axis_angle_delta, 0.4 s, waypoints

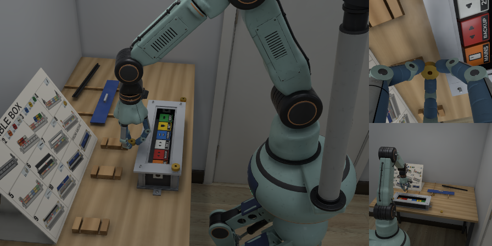R 428 42 909, 0 -1 -100, -67 75 -1, 18, tips 0 -18 146, 14 8 146, -15 8 146. Base. Camera 281 896 1620, -1 -80 -59, -100 -3 6

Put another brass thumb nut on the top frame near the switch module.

position: -2.4 5.2 1.1; rotation: 0.00 0.01 1.00 34.7; gripper: 0.3; thumb: 0.0 1.5 -0.8; index: -1.8 -1.3 -1.2; middle: 1.9 -1.2 -1.2
base: 0.0 0.0 0.0
